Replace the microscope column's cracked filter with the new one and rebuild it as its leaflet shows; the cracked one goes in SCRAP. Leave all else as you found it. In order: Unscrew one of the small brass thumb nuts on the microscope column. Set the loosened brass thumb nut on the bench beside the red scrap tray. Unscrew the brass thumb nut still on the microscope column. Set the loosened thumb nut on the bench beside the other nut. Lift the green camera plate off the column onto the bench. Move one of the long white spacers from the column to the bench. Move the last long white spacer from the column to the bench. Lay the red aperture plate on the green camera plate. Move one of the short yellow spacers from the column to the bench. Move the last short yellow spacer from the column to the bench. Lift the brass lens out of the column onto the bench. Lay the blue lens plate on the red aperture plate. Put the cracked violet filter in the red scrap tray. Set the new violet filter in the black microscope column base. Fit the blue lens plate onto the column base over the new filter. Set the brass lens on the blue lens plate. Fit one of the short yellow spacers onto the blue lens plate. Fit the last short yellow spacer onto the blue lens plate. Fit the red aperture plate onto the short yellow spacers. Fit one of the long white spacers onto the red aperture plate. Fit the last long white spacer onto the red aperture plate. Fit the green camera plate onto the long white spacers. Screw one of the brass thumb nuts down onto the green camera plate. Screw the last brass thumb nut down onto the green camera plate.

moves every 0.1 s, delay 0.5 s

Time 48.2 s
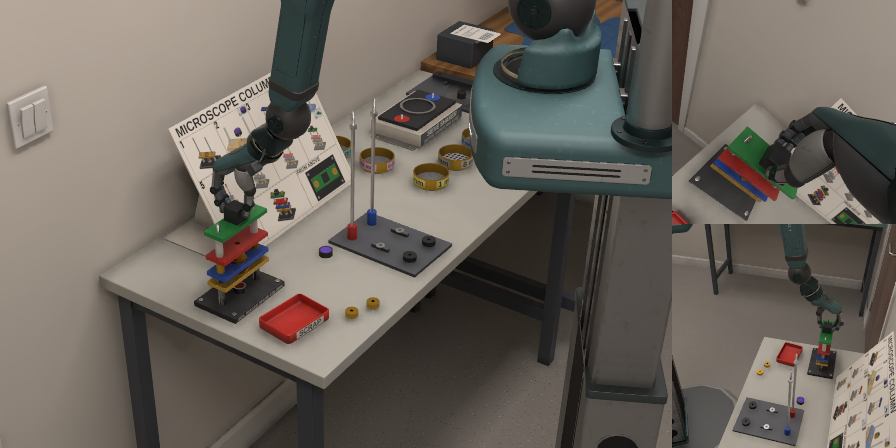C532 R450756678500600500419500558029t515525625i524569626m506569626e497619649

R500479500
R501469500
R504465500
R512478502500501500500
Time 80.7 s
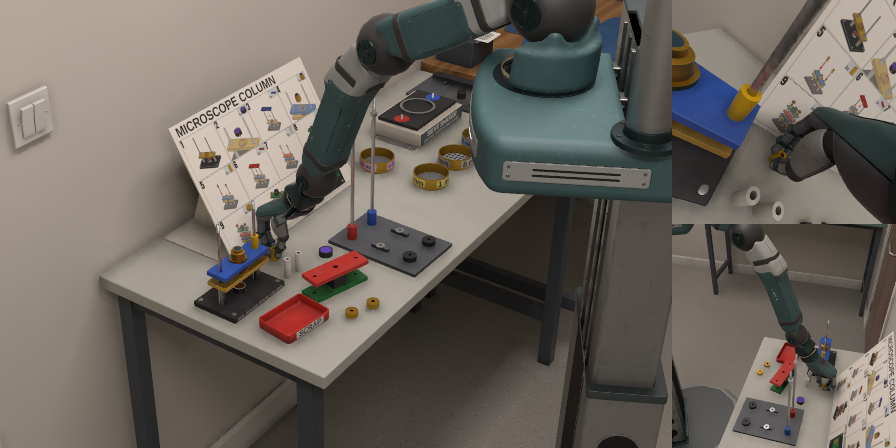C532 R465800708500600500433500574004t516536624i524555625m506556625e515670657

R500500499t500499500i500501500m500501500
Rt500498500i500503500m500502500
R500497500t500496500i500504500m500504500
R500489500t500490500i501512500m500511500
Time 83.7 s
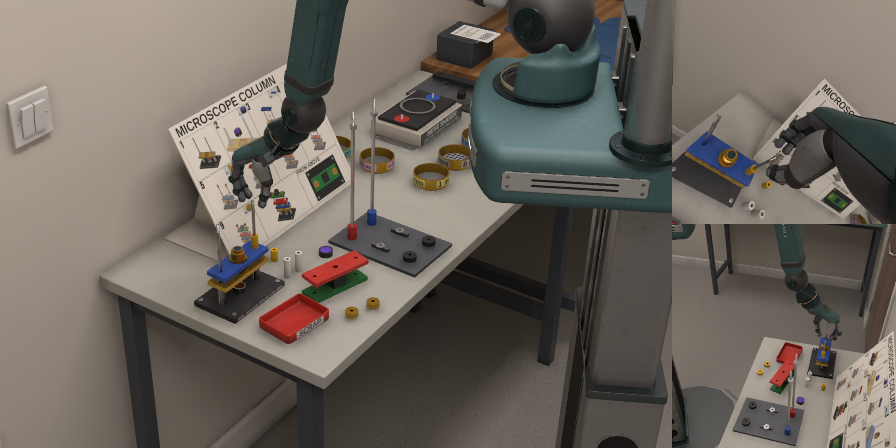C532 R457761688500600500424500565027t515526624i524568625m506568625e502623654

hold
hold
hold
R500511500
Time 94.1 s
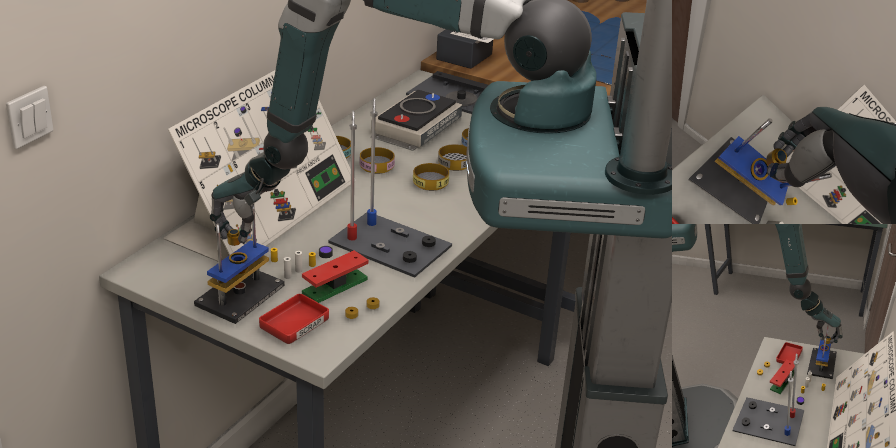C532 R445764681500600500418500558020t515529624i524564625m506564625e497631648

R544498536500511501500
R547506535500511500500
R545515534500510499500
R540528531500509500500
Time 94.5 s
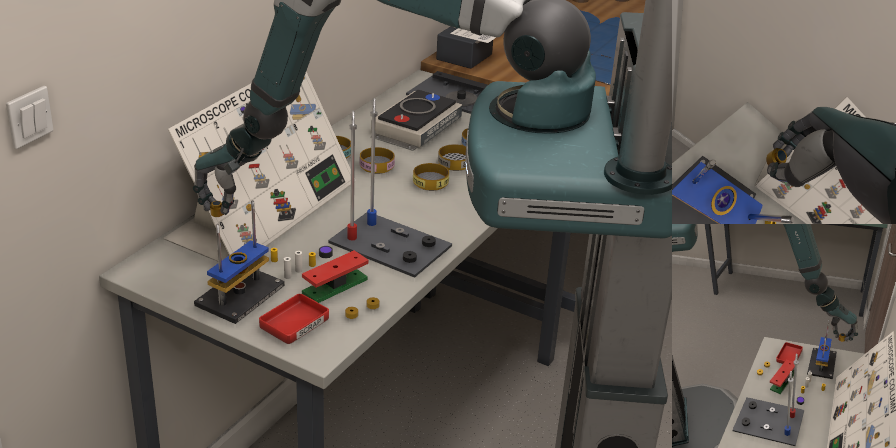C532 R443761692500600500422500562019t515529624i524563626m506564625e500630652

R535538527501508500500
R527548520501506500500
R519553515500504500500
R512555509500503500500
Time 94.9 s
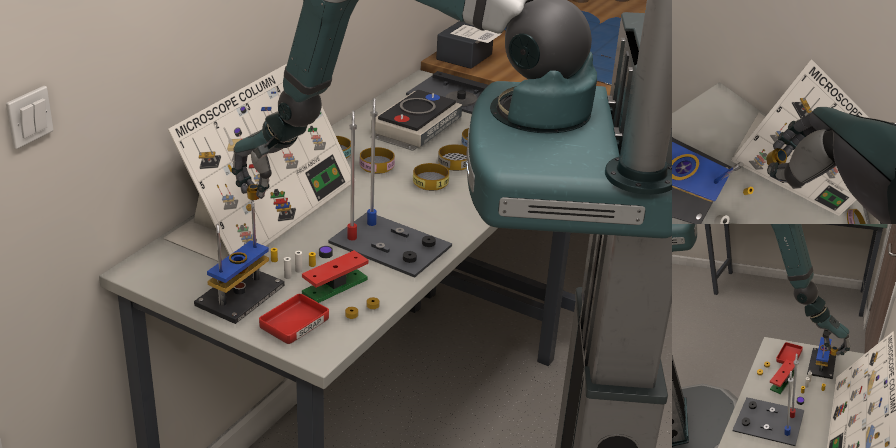C532 R461763706500600500432500573019t515529624i524563625m506563625e509630661

R508553505
R504542502
R501529501
R500514500
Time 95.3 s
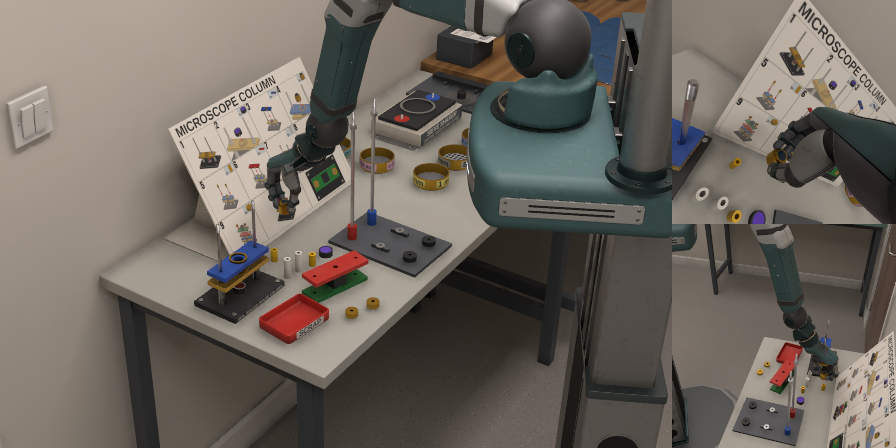C532 R472781715500600500439500579019t515529624i524563625m506563625e514648667

hold
hold
hold
Rt501507499i499496499m500496499
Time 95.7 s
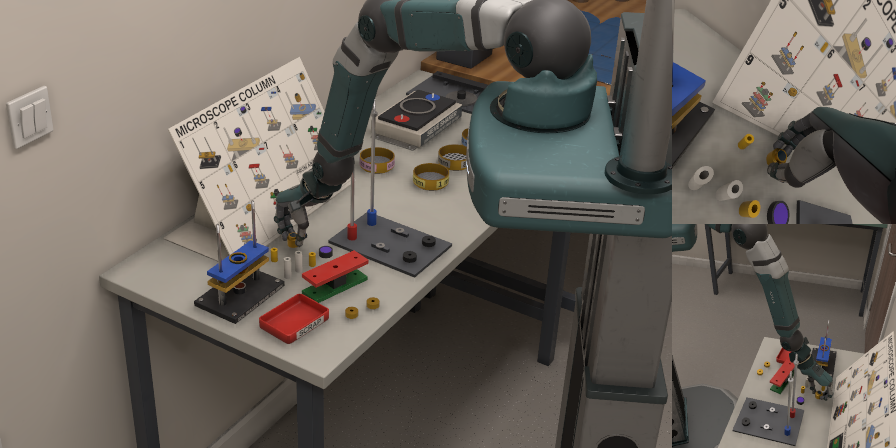C532 R474799716500600500440500580019t515529624i524563625m506563625e517666666

R500499500t500503500i500499500m500499500
R500498500t500499500i500501500m500501500
R500496500t500497500i500503500m500503500
R500488500t500495500i500505500m500505500
R500477499t500483500i500518500m500517500
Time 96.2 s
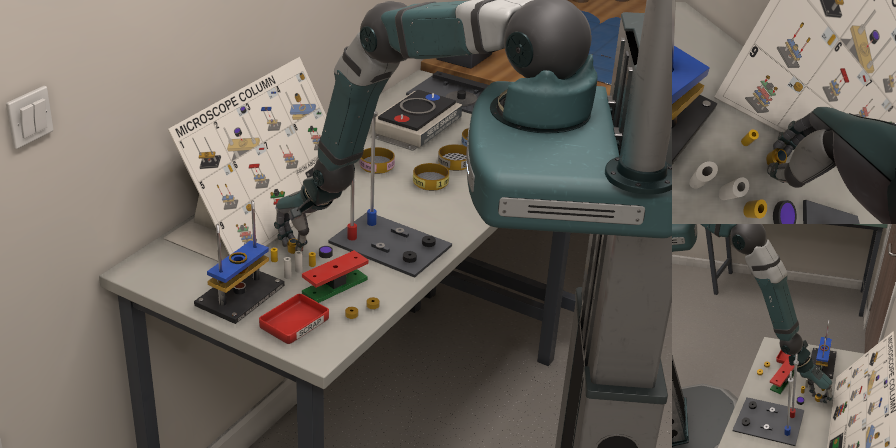C532 R474800716500600500440500580019t515529624i524563625m506563625e517668665

R497463496500499500500i500517500m500517500
R494453492500498500500m500512500
R489451483500496500500t500496500
R485456474500494500500
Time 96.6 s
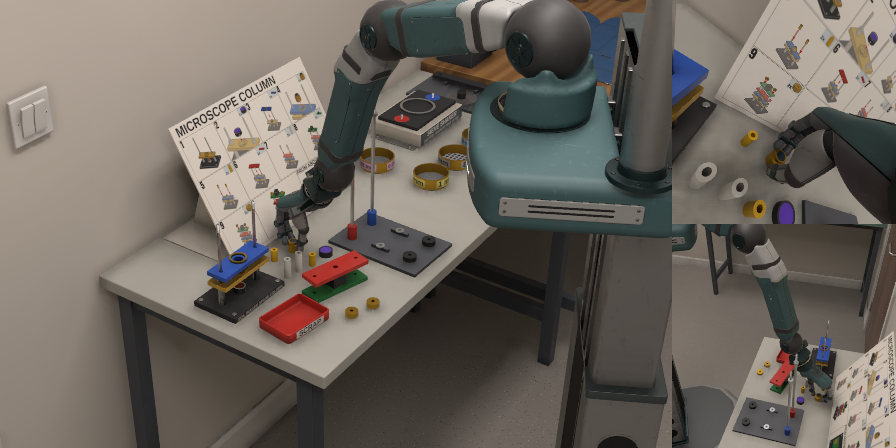C532 R474797716500600500440500580028t515525624i524567626m506568625e517665666

R480464466499493499500
R475472461499491499500
R472480456499490500500
R471487454500490500500
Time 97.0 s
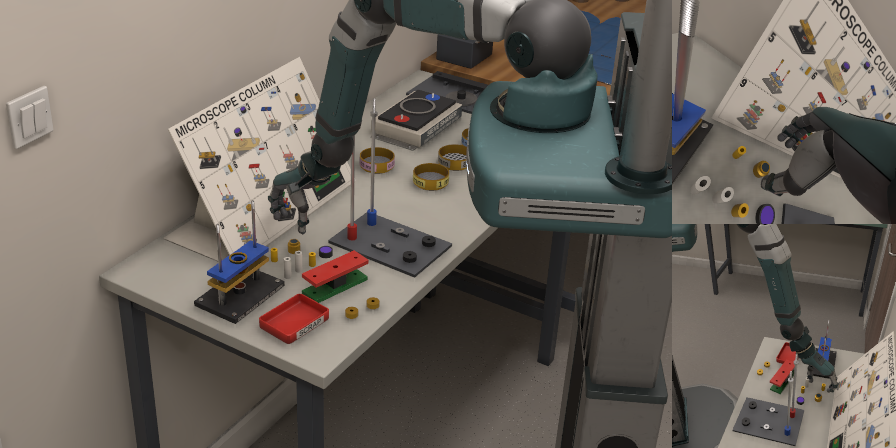C532 R471779711499600501437499578057t515511624i524583625m506582625e513647666

R471496453499490500500
R472506455499490500500
R478523464500492500500
R485536475500494500500
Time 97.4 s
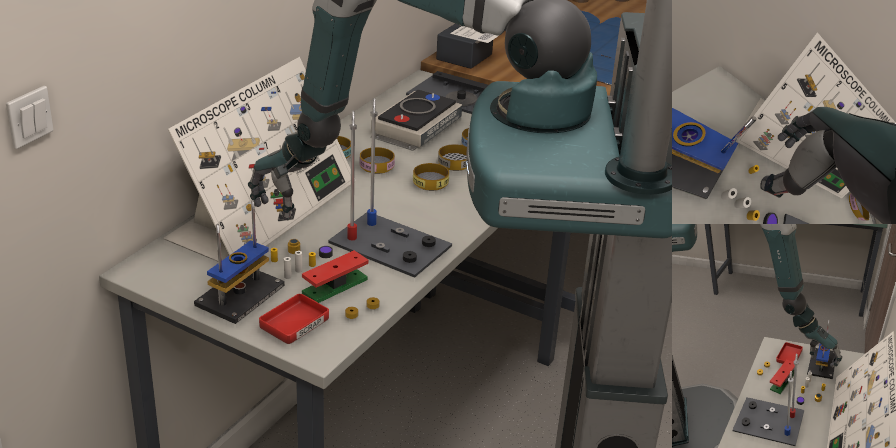C532 R463768698500600501429499570057t515511625i524583625m506583625e506633659

R492538487
R496530494
R499517498
hold
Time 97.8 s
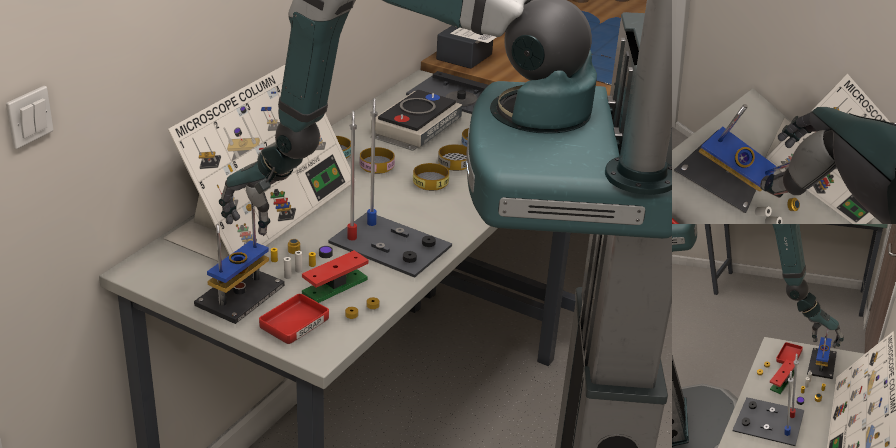C532 R452771681500600500420500560057t515511625i524583625m506583625e498634651

hold
hold
Rt500506500i499495500m500495500
hold
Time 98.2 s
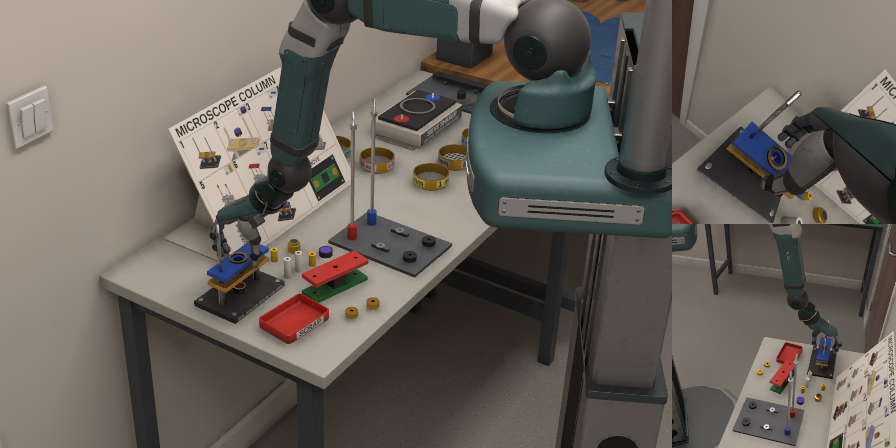C532 R450783677500600500419500558057t515511625i524583625m506583625e497646649

Rt500506500i500495500m500495500
Rt500504500i500495500m500495500
Rt500504500i500495500m500495500
Rt500504500i500495500m500499500
Rt500504500i500500499m500501500
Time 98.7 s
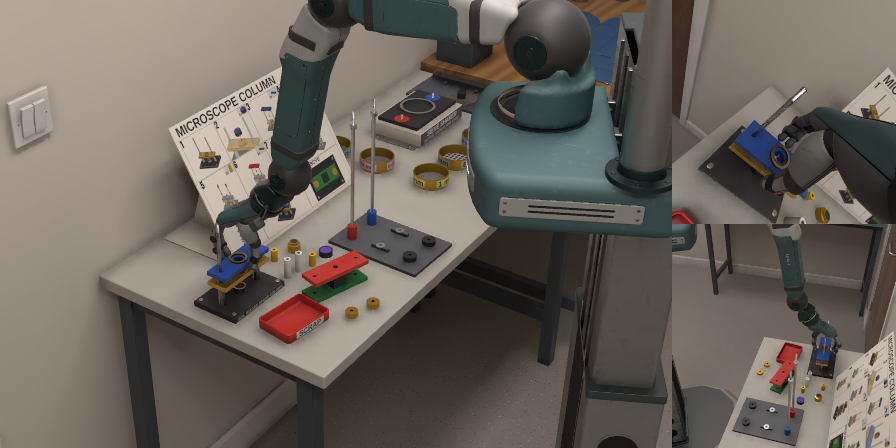C532 R450783677500600500419500558050t515515625i524579625m506579625e497646649

R501500500t500503499i500498499m500497499
Rt501509498i499494499m500493498
Rt501515497i499490499m500490498
R500493500t501516497m500490498
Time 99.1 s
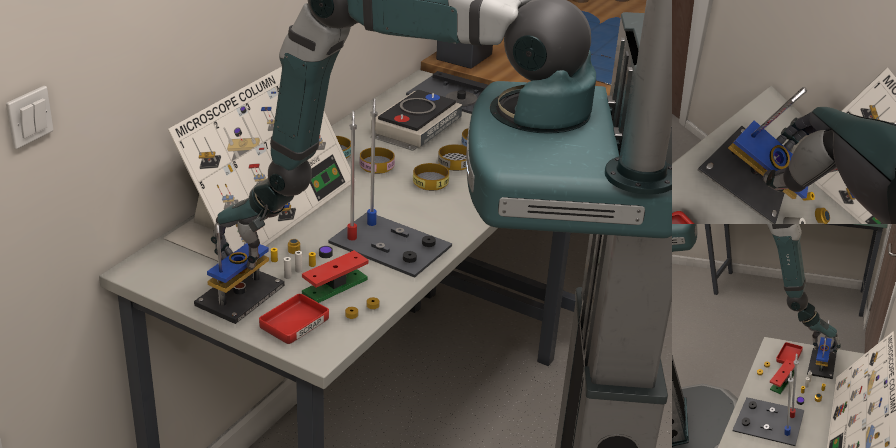C532 R450783677500600500419500558041t515520624i524576625m506576625e497646649

R500482500i499490499
R500466500
R501452500
R501442500i499491498
R501440499
R501443500
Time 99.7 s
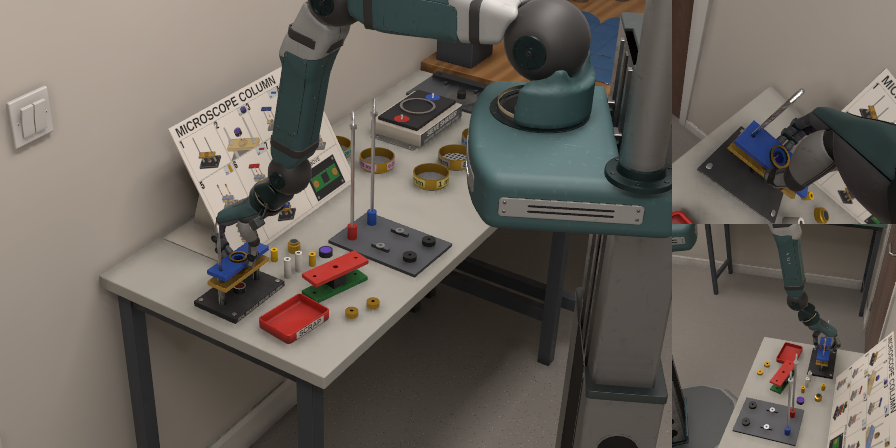C532 R450780677500600500419500558039t515520624i524574625m507574625e497643649

R503448500
R511462502500502500500
R525484504500504500500
R538506506500506499500
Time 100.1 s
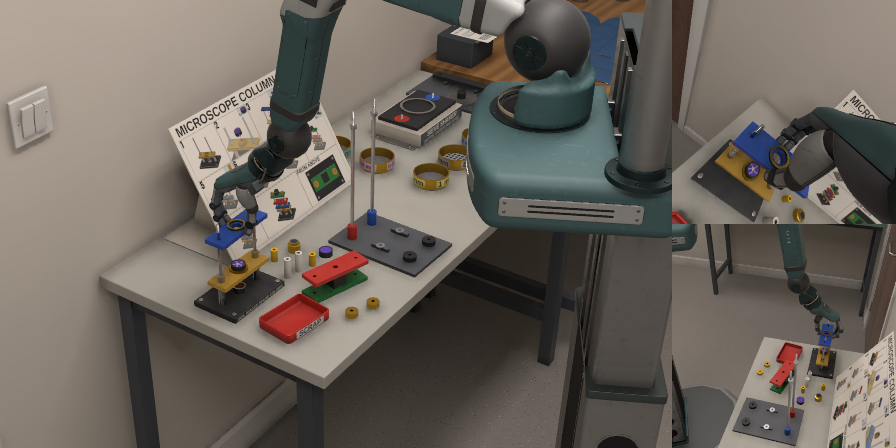C532 R450759677499600500419499558039t515520624i524574626m507574626e499623647

R546520508500507499500
R550528509500509500500
R551529509500509500500
R551530509500509500500
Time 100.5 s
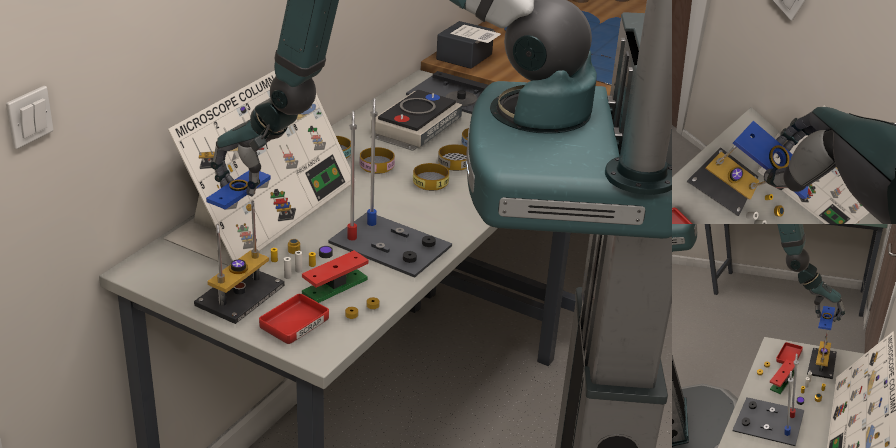C532 R457744678499600500421499561039t515520624i524574625m507574626e504608646

R550532509500510500500
R544537508500509500500
R535544506500507499500
R524550504500505499500
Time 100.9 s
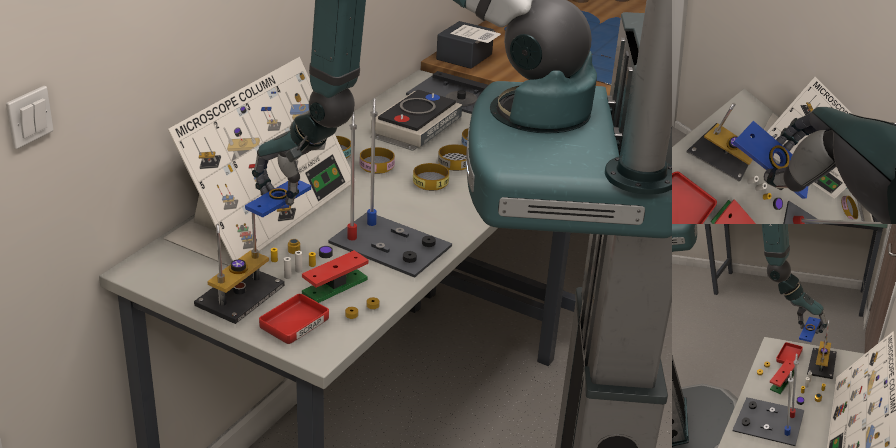C532 R474753681499600500428499569039t515520624i524574625m507574626e508614654

R512553503
R504546502
R501534501
R500520500
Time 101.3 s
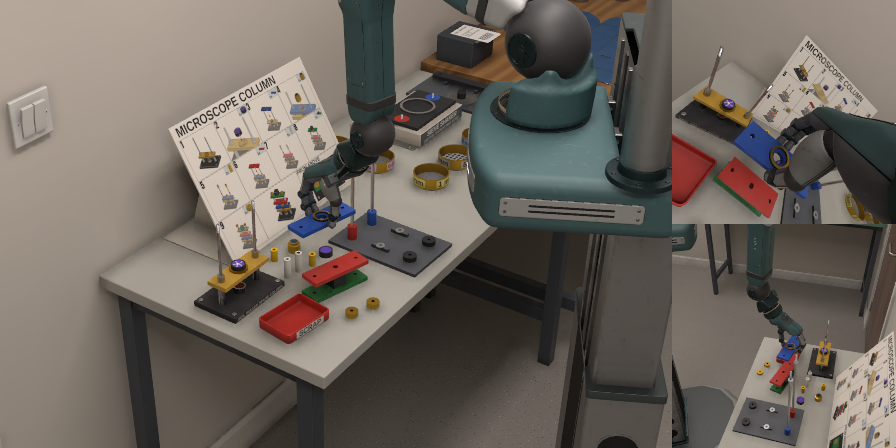C532 R493772684500600500437500578039t515520624i524574625m507574626e513628664

hold
R500501500
hold
hold
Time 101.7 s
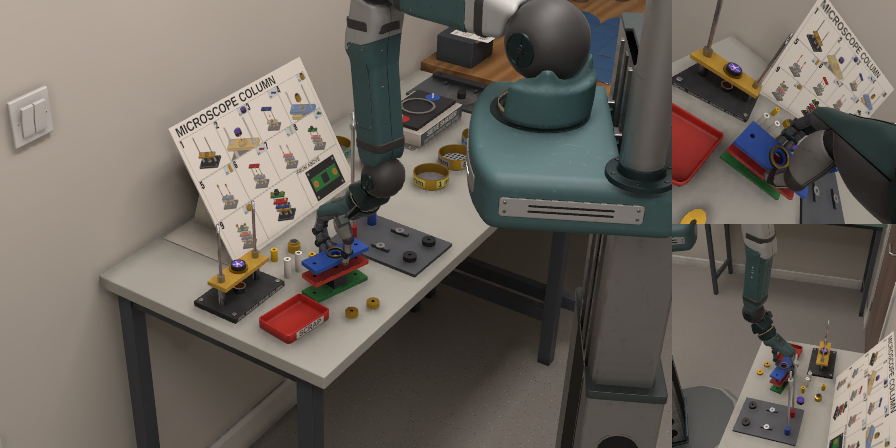C532 R495788684500600500438500579039t515520624i524574625m507574626e514647667

Rt500508499i500496500m499496499
R500499500t500501500i500500501m500499500
R500498500t500498500i500502500m500502500
R500496500t500496500i500504500m500504500
R500487500t500494499i500507499m500507499
R497476499500499500500i500505500m500505500
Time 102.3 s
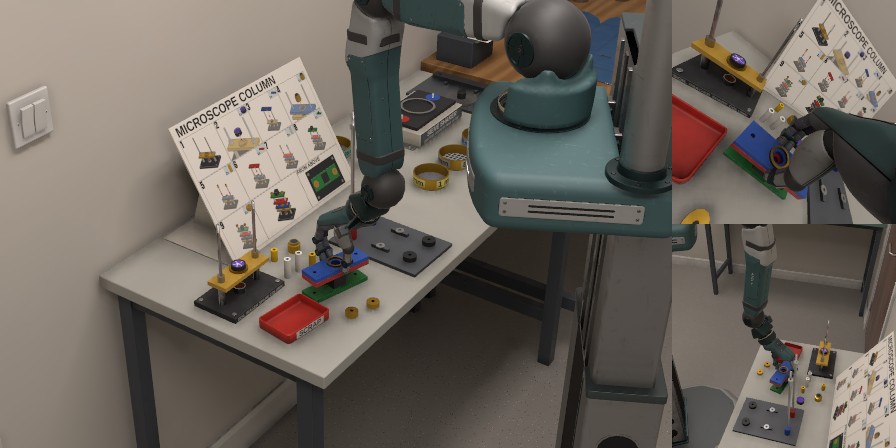C532 R495790684500600500438500579039t515520624i524574625m507574626e514649667

R486468493500496500500t500497500
R473467485500492500500
R461475477500489500500
R453485473500487500500m500499500
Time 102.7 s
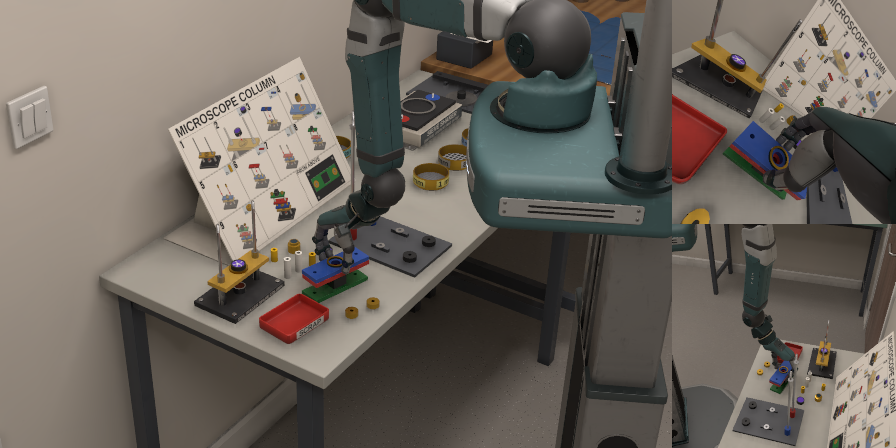C532 R495789684500600500438500579045t515517625i524577626m507577626e514647667

R449492473500487500500
R447494477500488500500
R446496490500491500500
R447500505500494500500
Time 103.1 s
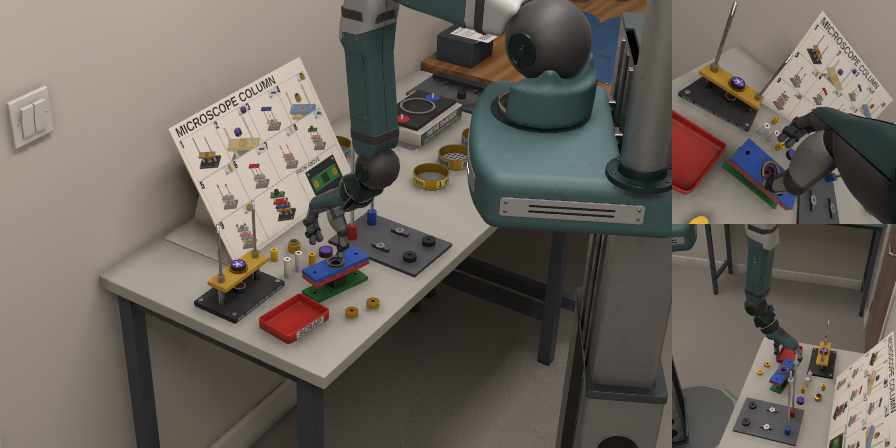C532 R488776680500600500433500574054t515513624i524581626m507581626e508635661

R455513515
R467525516
R482530511
R493528504
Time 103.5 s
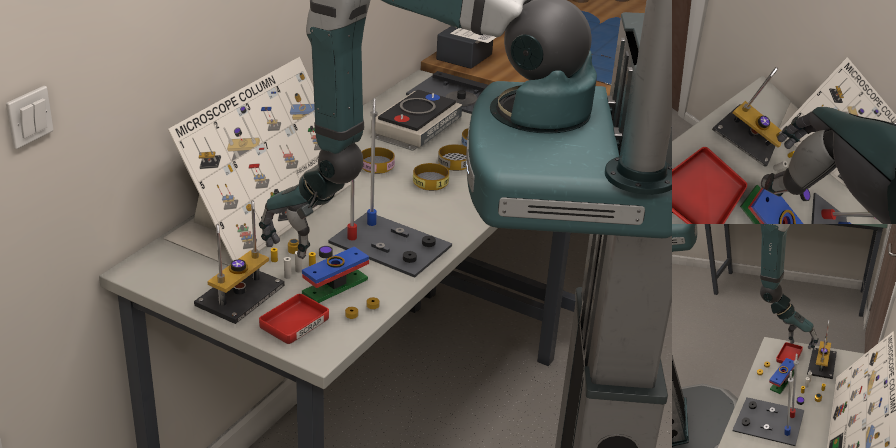C532 R465773671500600500420500560053t515512624i524581626m507580626e499633650

R499518501
hold
hold
hold
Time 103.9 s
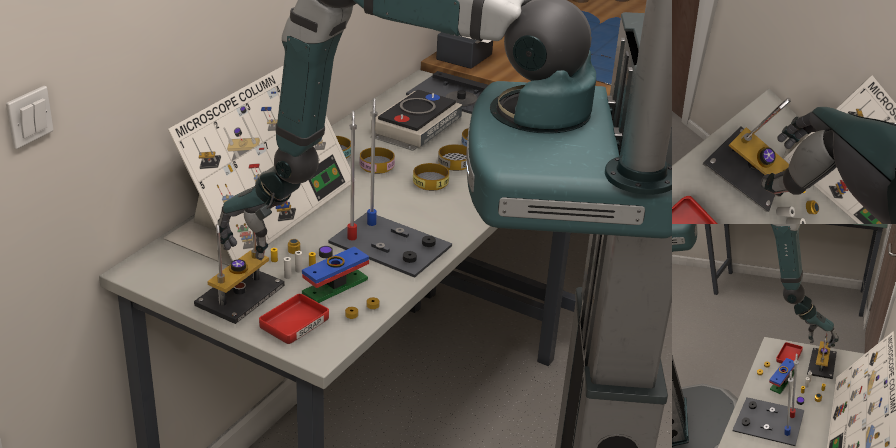C532 R451779677501600500418500558053t515513624i524581626m507580626e497644649

Rt500505500i500495500m500494500
hold
Rt500505500i500495500m500494500
Rt500504500i500494500m500494500
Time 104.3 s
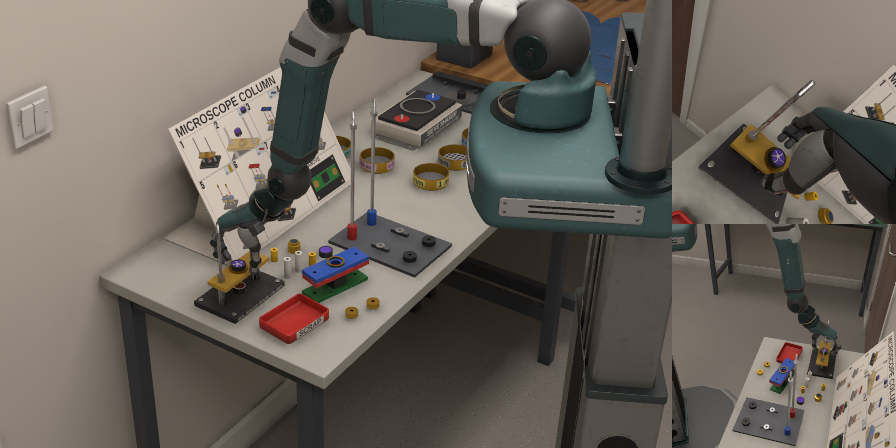C532 R450785677500600500418500558053t515513624i524581626m507580626e497649649

Rt500504500i500494500m500494500
Rt500504500i500494500m500494500
Rt500504500i500494500m500494500
Rt500505500i500494500m500494500
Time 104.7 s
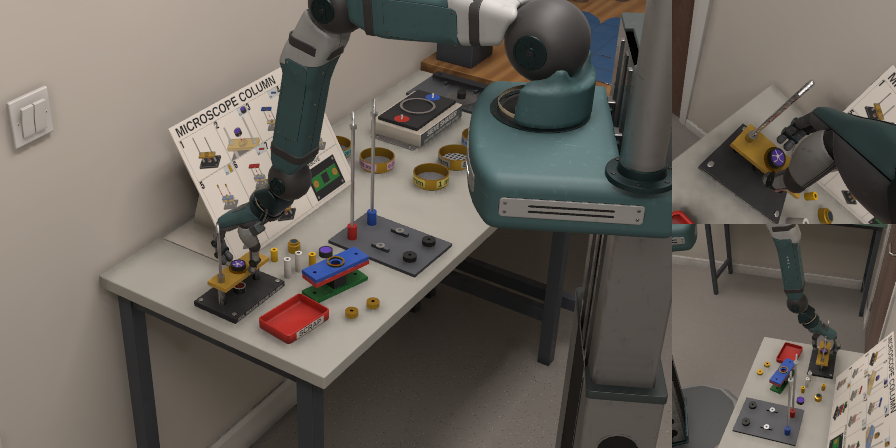C532 R450785677500600500418500558044t515517624i524576626m507575626e497649649

Rt500505500i500493500m500494500
Rt500505500i500493500m500499499
Rt500505500i500493500
Rt500502499i500497499m500496498
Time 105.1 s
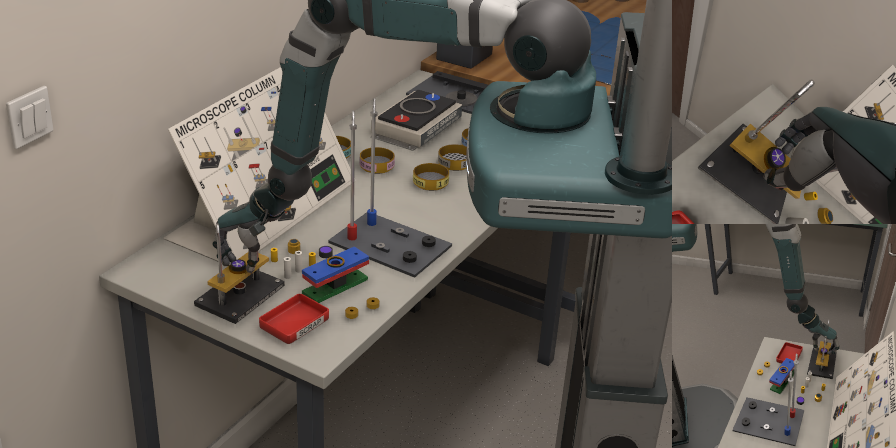C532 R450785678500600500418500558032t515521625i524569626m507567626e497649649

Rt500505498i499496498m499494498
R501501499t501509498i498494498m499492498
R502495499t501511498i498494498m499492498
R503485498m500492498
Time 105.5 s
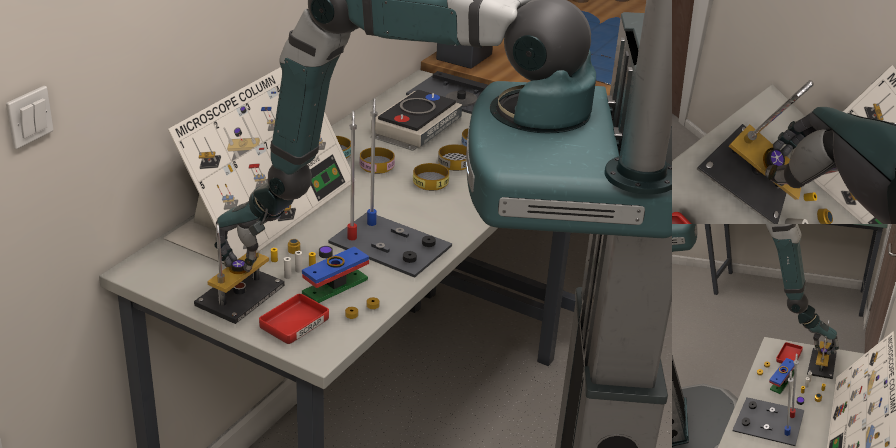C532 R450785678500600500418500558024t515526625i525563627m507566626e497648649

R508475494t501508499i499493498m500494499
R519471487m500497499
R529474479m500498500
R537483473t500501499i500498500
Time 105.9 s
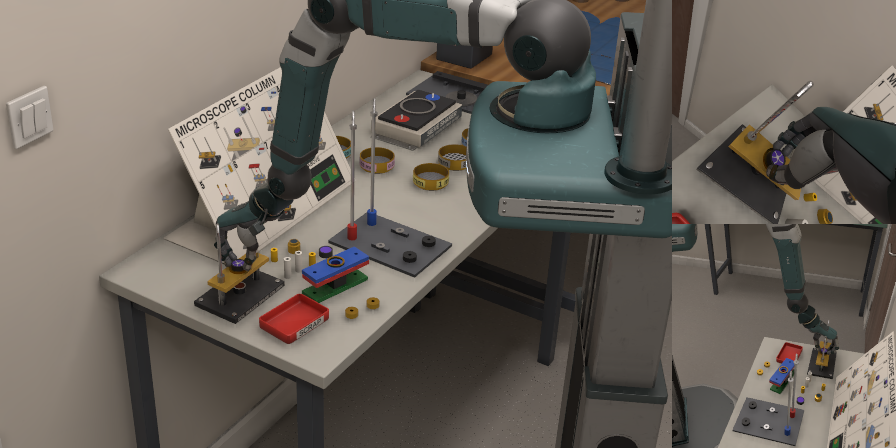C532 R450785678500600500418500558021t515527624i524563626m506564625e497648649

R531493477t499501501i501499501m500498501
R515498488m500497501
Ri501498501
Rt500503501i500497501m500496501
